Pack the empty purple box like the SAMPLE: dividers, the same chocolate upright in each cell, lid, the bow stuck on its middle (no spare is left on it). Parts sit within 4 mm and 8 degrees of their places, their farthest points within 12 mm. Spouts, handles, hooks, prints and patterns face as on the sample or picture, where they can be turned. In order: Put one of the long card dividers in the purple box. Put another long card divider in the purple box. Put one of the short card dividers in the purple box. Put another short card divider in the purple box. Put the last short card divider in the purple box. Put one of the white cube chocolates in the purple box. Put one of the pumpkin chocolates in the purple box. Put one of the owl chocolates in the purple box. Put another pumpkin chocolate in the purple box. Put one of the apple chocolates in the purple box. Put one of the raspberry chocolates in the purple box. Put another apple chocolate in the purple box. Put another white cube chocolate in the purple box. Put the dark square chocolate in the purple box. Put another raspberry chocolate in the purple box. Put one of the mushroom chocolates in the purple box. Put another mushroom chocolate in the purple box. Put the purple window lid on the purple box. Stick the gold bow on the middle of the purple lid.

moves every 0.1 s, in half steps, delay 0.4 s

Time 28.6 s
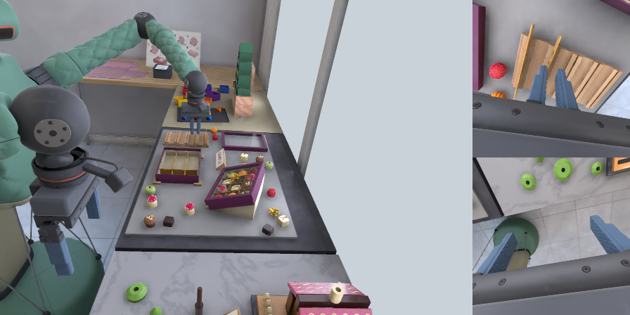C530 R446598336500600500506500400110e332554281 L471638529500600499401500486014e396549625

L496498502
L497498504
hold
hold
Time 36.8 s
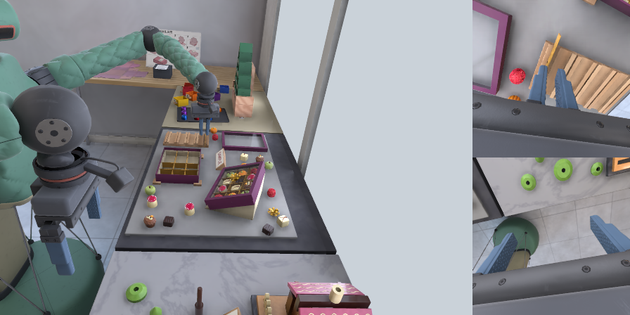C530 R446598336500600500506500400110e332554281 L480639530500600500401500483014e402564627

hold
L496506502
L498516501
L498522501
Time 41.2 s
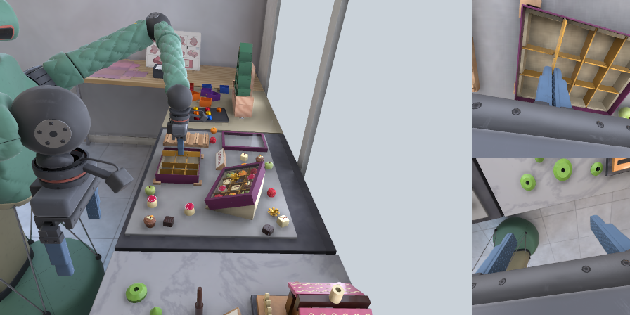C530 R446598336500600500506500400110e332554282 L462641487502600500507500400002e417546600

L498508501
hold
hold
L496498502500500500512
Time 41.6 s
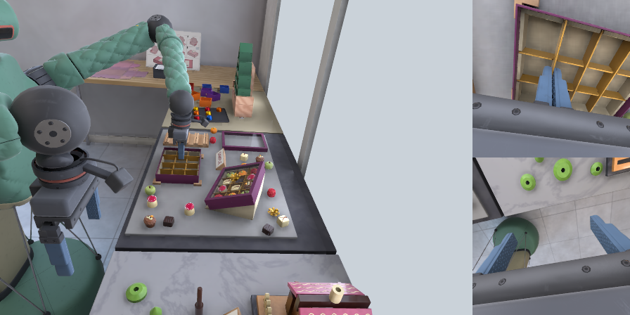C530 R446598336500600500506500400110e332554282 L462646487500600500506500400002e419548599

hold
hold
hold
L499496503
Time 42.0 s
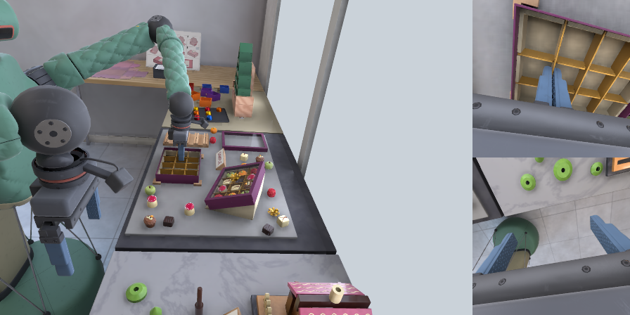C530 R446598336500600500506500400110e332554282 L463647487500600500506500400002e419549598

L499482503
L501460502
L513432505500492500500
L534414510500480500500e487470495
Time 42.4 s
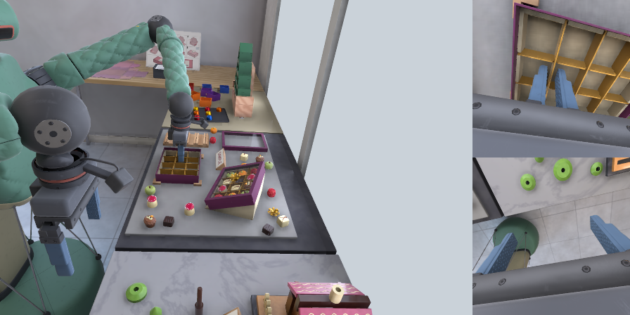C530 R446598336500600500506500400110e332554282 L462647487500600500506500400014e419549598

L569422520500462500500e494474487
L600450528500446500522e508488479
L622478533500436500500e522502467
L629494534500432500500e531508459
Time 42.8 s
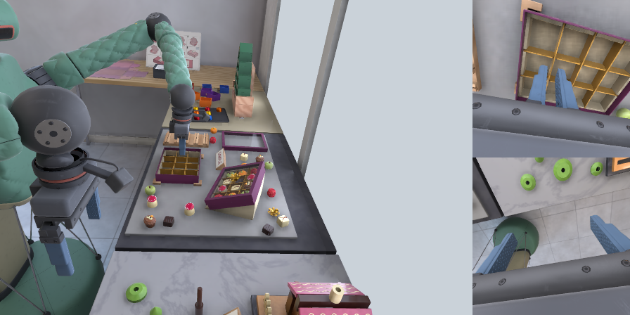C530 R446598336500600500506500400110e332554282 L465637488500600500510500400014e418546599

L632508535499428498500e539516452
L632518535499428498500e544524448
L623540534499432498500
L612558531502438499500
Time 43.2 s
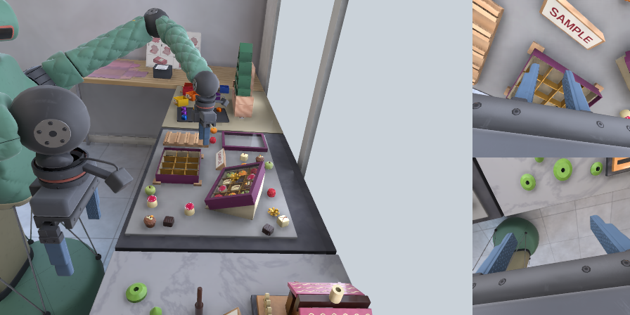C530 R446598336500600500506500400110e333554282 L486629493499600500547500412036e417542596

L582556523502456499500
L553542514501470497500
L524518508
L504506505499496498500
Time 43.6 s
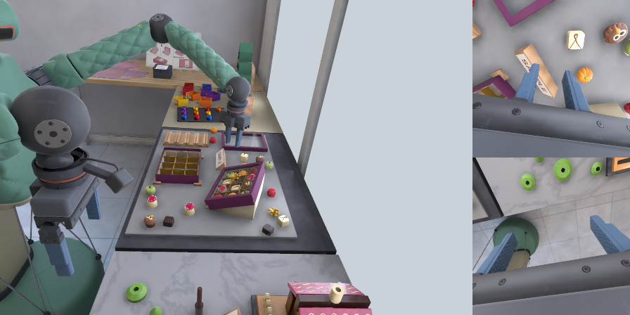C530 R446598336500600500506500400110e332554282 L513635500499600499584500445036e424546588

hold
hold
hold
hold
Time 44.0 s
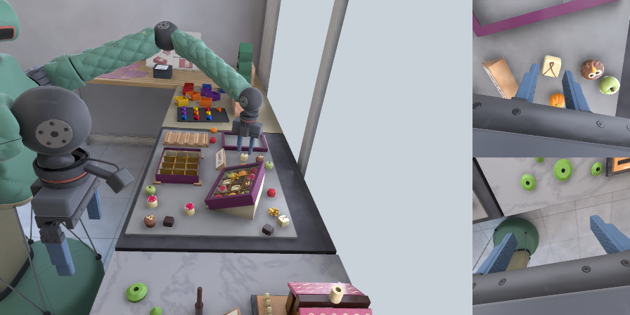C530 R447598336500600500506500400110e332554282 L523642503500600500592500461036e430552582

L498504501
L498510501
L498516501
L498518501
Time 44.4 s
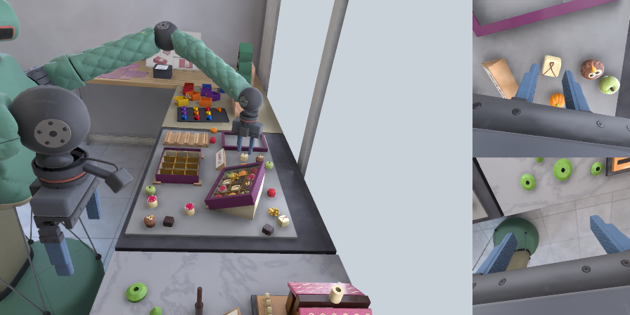C530 R446598336500600500506500400110e332554282 L523642502500600499592500461036e430552583

L498512501
L498504501500498500490
hold
hold
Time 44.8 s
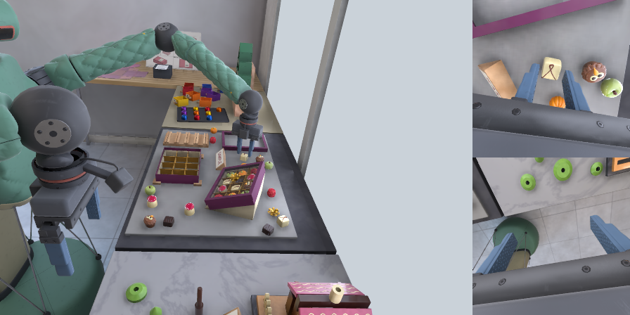C530 R446598336500600500506500400110e332554282 L523645502500600500592500461036e430553582

hold
hold
hold
hold
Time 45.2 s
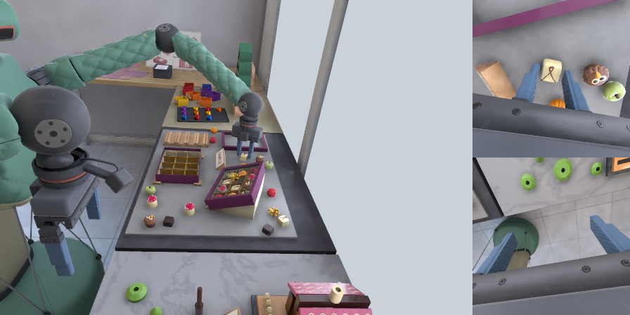C530 R446598336500600500506500400110e332554282 L523647502500600500593500462026e431554582

L485482496500508500500
L470466488500516500500
L445444473499528498500
L421432460500540500500e480462505
L401440450500552500500
L391460443500558500500
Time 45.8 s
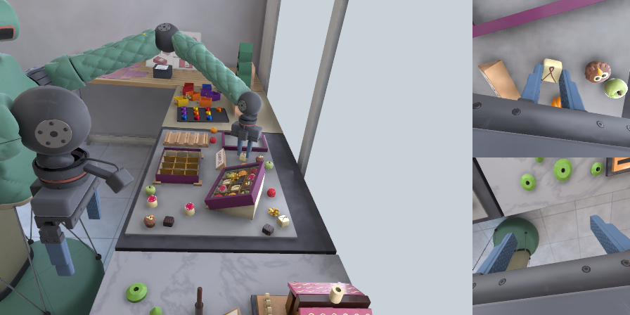C530 R447598336500600500506500400110e332554282 L521645502500600500591500459026e430553582

L387484445500560500500
L386494443500562500500
L386502443501562502500e503498492
L388504443501560502500e507498486
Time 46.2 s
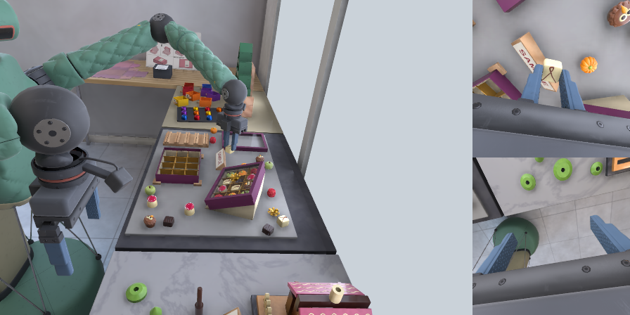C530 R446598336500600500506500400110e332554281 L505634493500600500575499433026e425545585

L394508444501556502500e510504484
L403512451498550501500e514510482
L431514467498536501500
L457508480498522501500
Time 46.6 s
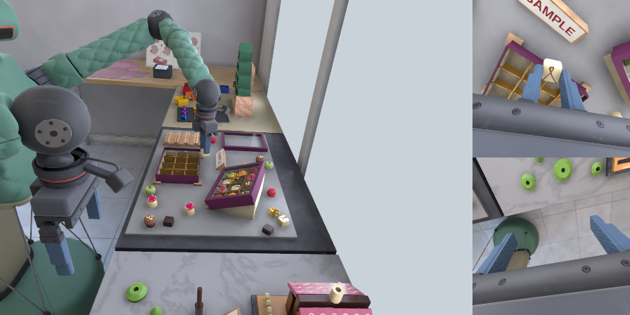C530 R446598336500600500506500400110e332554282 L482633481500600500539500408026e423542588

L478504491
L492500497500504500500
hold
hold
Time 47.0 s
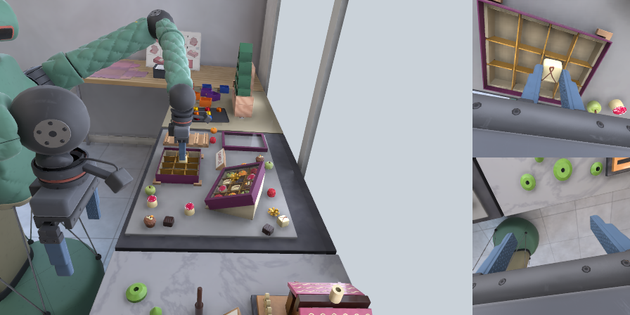C530 R446598336500600500506500400110e332554282 L465636472501600500509500400026e423542586

L497510504
L497522504500498500500
L497532504
L498532501
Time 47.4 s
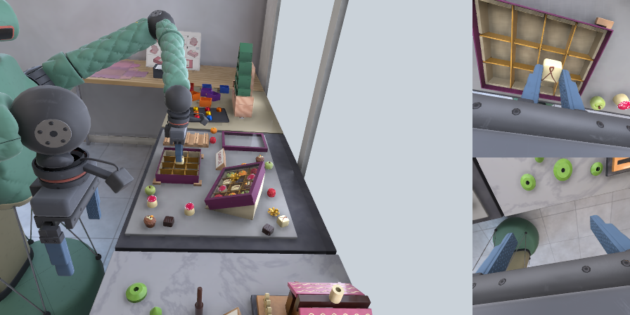C530 R446598336500600500506500400110e332554282 L463636471500600500505500400026e424542585

L498522501
L498510501500500500504
hold
hold
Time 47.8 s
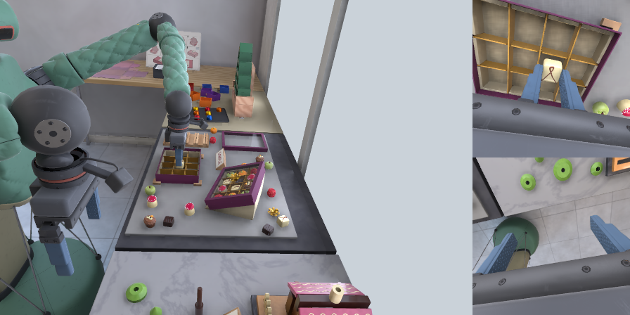C530 R446598336500600500506500400110e332554282 L463641471500600500506500400026e425544585

hold
hold
hold
L498482501
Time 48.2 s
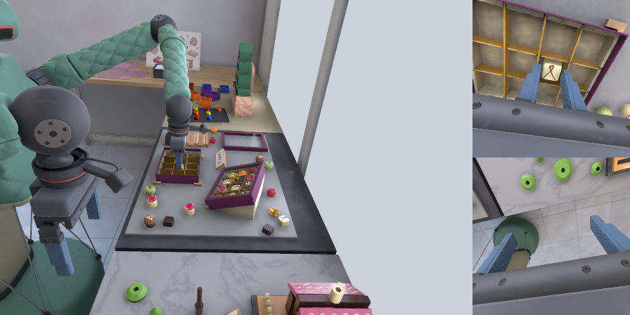C530 R446598336500600500506500400110e332554282 L463644471500600500506500400030e426546584

L498468505
L501464517500508500500
L507474539500518500510e489504528
L518486571500536500500e481520553
L529494602500552500500e473536577
L534500621500562500500e465546590
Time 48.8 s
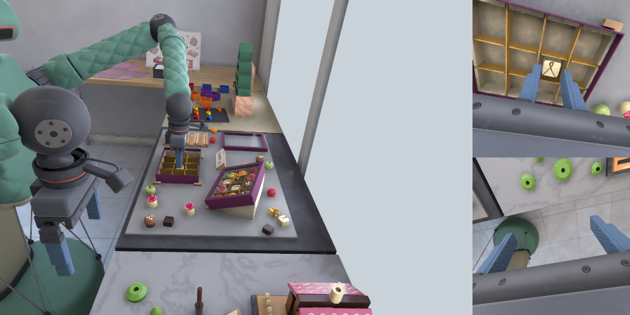C530 R447598336500600500506500400110e332554282 L464641471500600500506500400030e425545585

L534498632500568500500e457546591
L535498634500570500500e455546586
L536498636500572500500e451546583
L536498631500570500500e453544573
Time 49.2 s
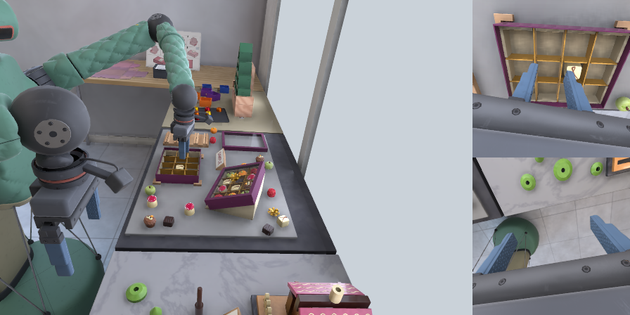C530 R446598336500600500506500400110e332554282 L467638484500600500483500402040e420548596

L538500635500570500500e452544567
L537504638502572499500e452544563
L536508636502570499500e457542554
L535510629500568500500e462538545
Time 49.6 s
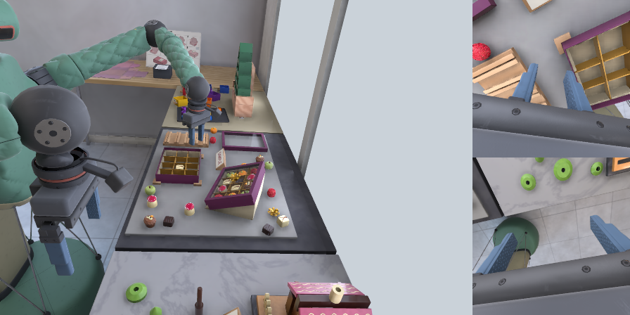C530 R446598336500600500506500400110e332554281 L475638511500600500438500422040e409557616

L532512618500562500500e468534535
L523510584502546499500e480524523
L513504551502528499500e494516510
L505500524500514500500e501508502
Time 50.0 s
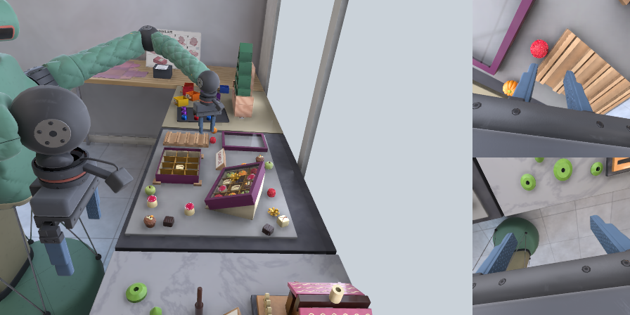C530 R446598336500600500506500400110e332554281 L483639538500600500408500461040e398565631

hold
L499496503
hold
L499498503501496497500
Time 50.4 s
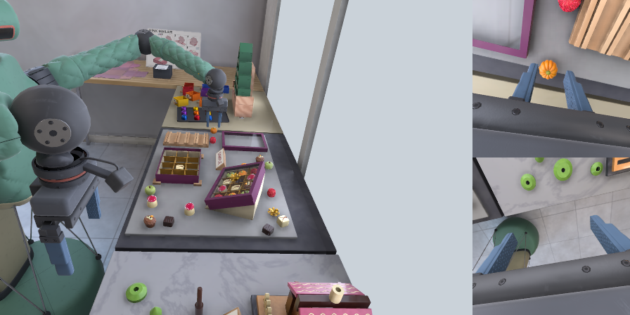C530 R446598336500600500506500400110e332554281 L488642557500600500400500494040e391570637

L498498501501482497500
L496498502500464500500
L496498502500454500500
L497500504500454500500
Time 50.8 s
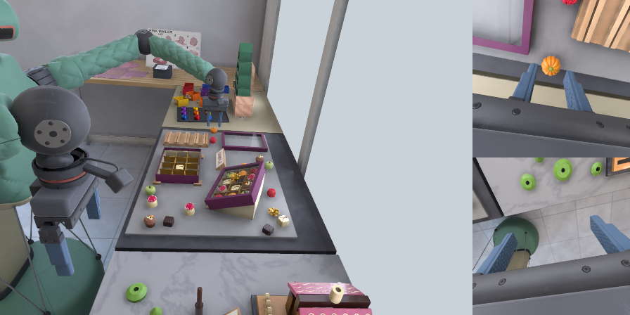C530 R446598336500600500506500400110e332554281 L489642558499600500400499496040e391570637

L499508503500470500500e510498493
L499516503
L498522501
L496526502
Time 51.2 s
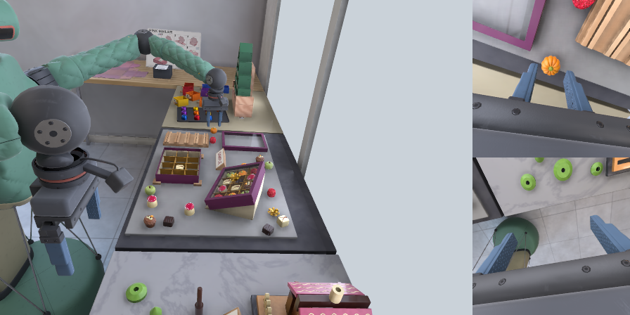C530 R446598336500600500506500400110e332554281 L488642558500600500403500475040e391570637

L498518501
L498508501499500498489
L498500501
hold
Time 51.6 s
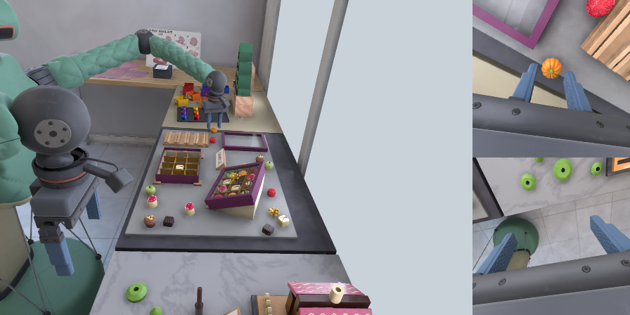C530 R446598336500600500506500400110e332554281 L488645558500600500407500462040e391570637

hold
hold
hold
hold
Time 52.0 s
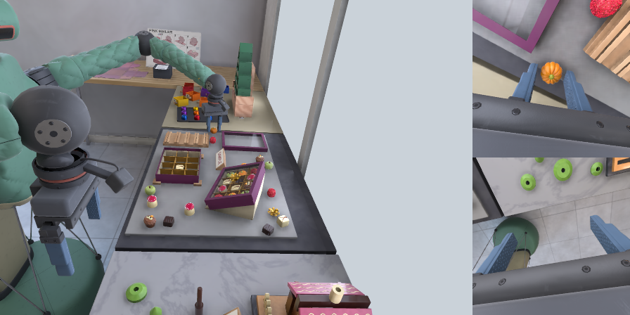C530 R446598336500600500506500400110e332554281 L489648558500600500407500462032e391572637

L492482488
L485464469500502500500
L473442440500504500500e518470478
L464430415500506500500e527460467
L456442395500508500500e536464460
L452466386500508500500e545472454
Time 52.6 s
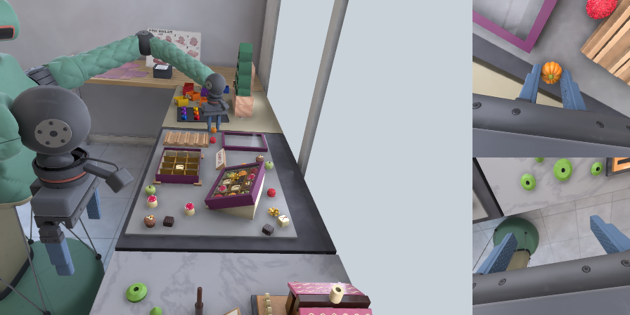C530 R446598336500600500506500400110e332554281 L488646557500600500407500462030e391571637

L449486380498508501500e551478449
L450494382498508501500e555480443
L448500383498508501500e557482439
L448504381500508500500e562484430
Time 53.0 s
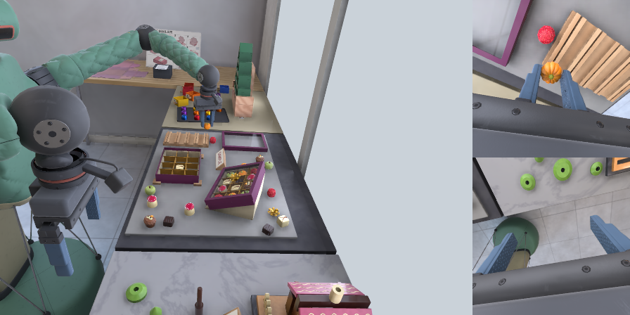C530 R446598335500600500506500400110e332554281 L480634538501600500406501467030e395564632

L453508387500508500500e561486429
L459514400498508501500e557494433
L468512429
L479508457498502501500
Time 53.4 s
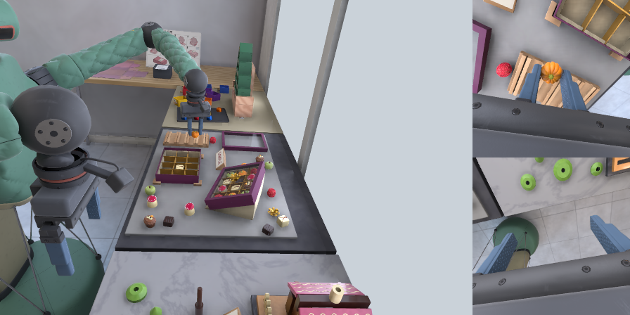C530 R447598336500600500506500400110e332554282 L470634513500600500404500472030e404559622

L489502481
hold
hold
hold
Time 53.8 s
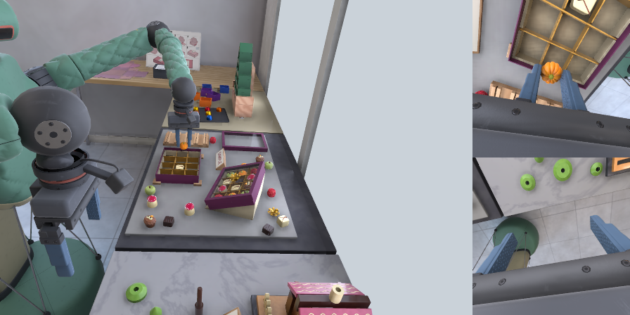C530 R447598336500600500506500400110e333554282 L463637494500600500403500476030e414556610

L498508501
L496520502499498498500
L497528504
L499528503
L499520503
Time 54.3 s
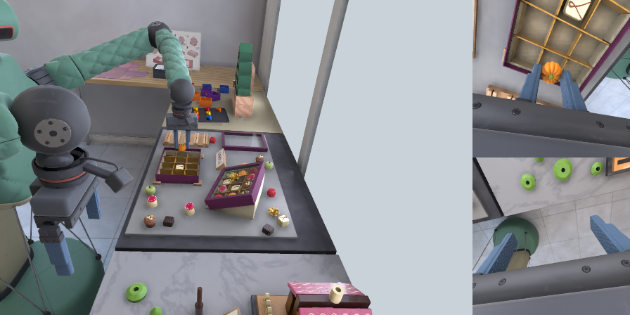C530 R446598336500600500506500400110e332554282 L462637493500600500403500476030e416556608

L498510501500500500504
hold
hold
hold
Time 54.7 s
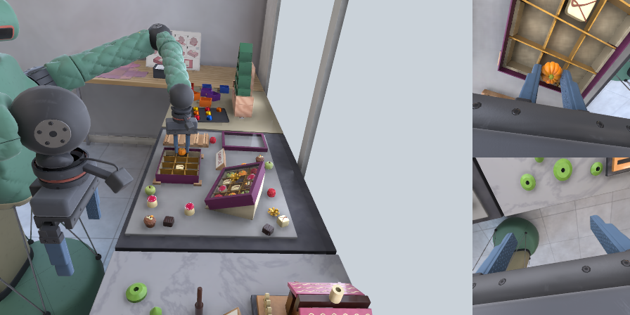C530 R446598336500600500506500400110e332554282 L462642493500600500403500476030e417559608

hold
hold
L499482503
L501466502
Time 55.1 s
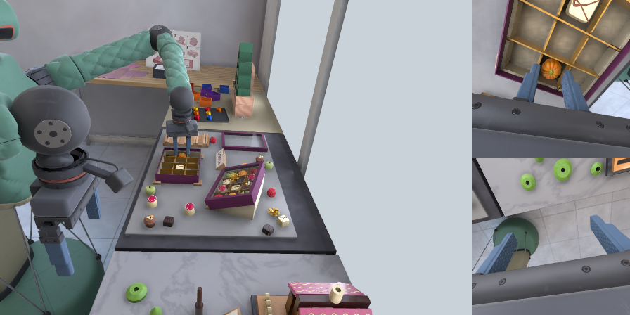C530 R446598336500600500506500400110e332554282 L462644493500600500403500476034e417559608

L514460502500498500500e501484488
L535468503500496500511
L570482507500494500500
L603492511500492500500
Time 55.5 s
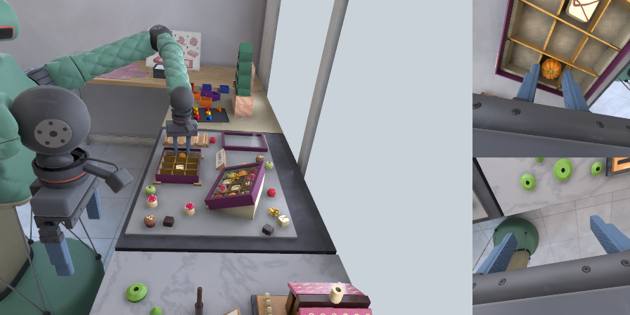C530 R446598336500600500506500400110e332554282 L462643493500600500403500476034e417559608

L623498512500488500500e537516458
L632498512500488500500e541512447
L635496513501488497500
L637498512501488497500
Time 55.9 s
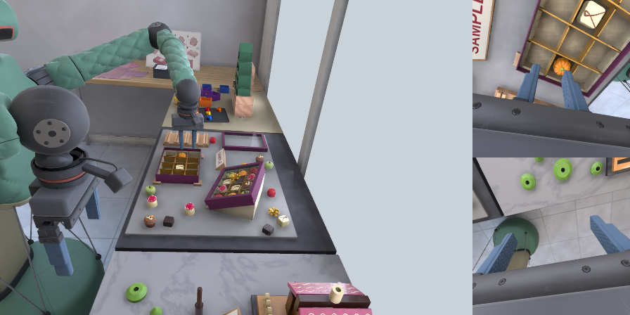C530 R446598336500600500506500400110e332554282 L470637493500600500404500473041e418557606

L638502511501486497500
L637504512499486498500e551532425
L628510512499488498500e551536420
L619512512501490497500e549538417
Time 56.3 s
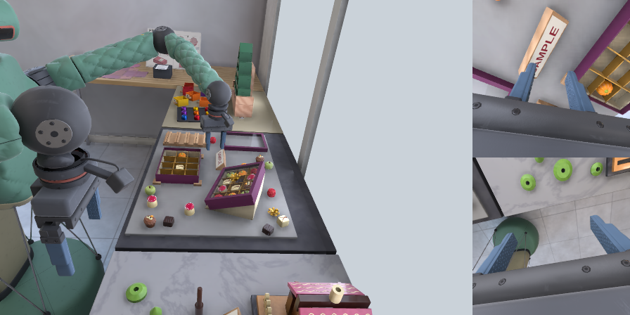C530 R447598336500600500506500400110e332554282 L497637496499600500406499465045e425559598

L588512509501492497500e540536430
L558504506
L524500504499498498500
L506498504
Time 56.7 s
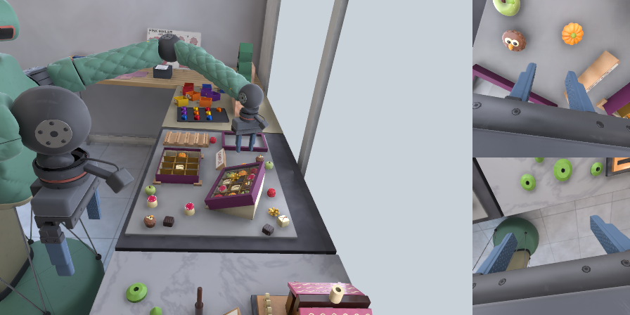C530 R447598336500600500506500400110e332554282 L525638498499600500410499457045e434565585

hold
hold
hold
hold
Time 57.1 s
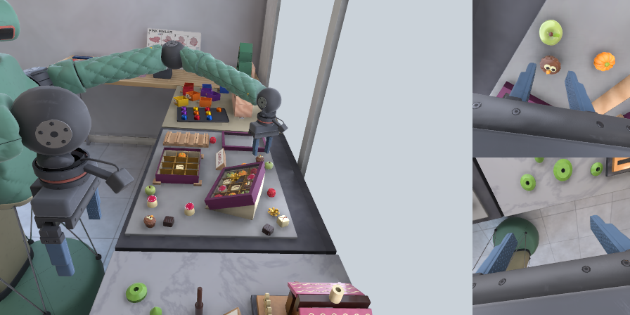C530 R447598336500600500506500400110e332554282 L539640499500600500412499453045e438569576

L499508503
L499518503
L499528503500502500500
L498526501
L496518502
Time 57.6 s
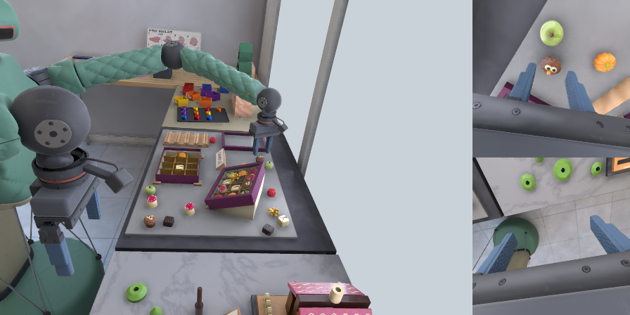C530 R446598336500600500506500400110e332554281 L539640499500600500412500453045e438569576

L496508502500500500490
hold
L498496501
L498494501
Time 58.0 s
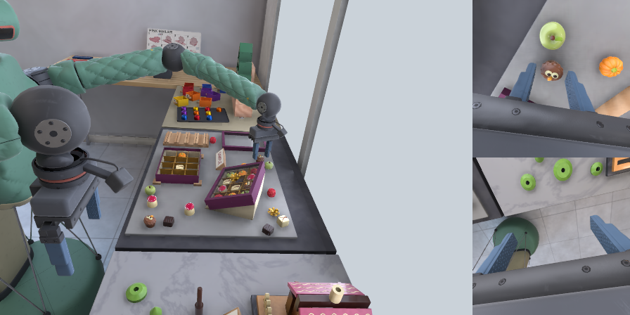C530 R446598336500600500506500400110e332554282 L539645499500600500411500454045e439572576

hold
hold
hold
hold
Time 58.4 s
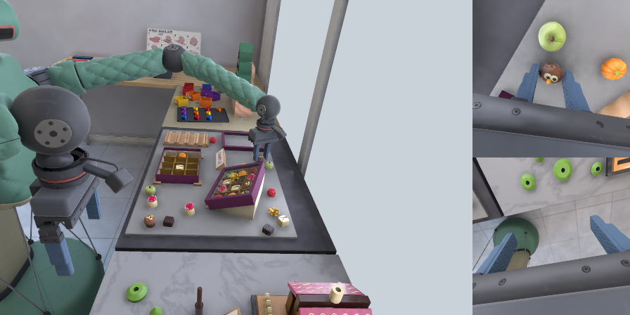C530 R446598336500600500506500400110e332554281 L539647499500600500411500454036e439573576

hold
hold
hold
L496496502
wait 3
L483482497499490498500
L466464490499480498500
L439438478500464500500
L415424465500450500500e481442507
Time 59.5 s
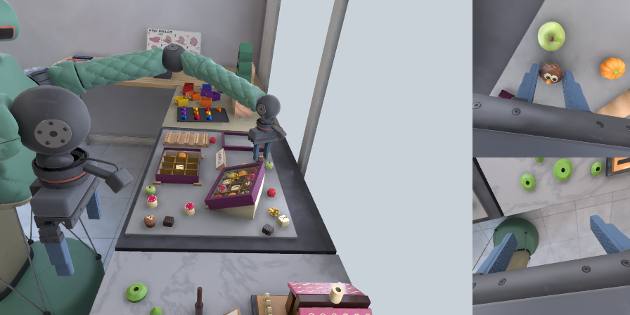C530 R446598336500600500506500400110e332554281 L539646499500600500411500454035e439572576

L397430456500438500500e474434510
L384446451500428500500e475438508
L377472450498424501500e478450506
L377490450499424503500e480456501
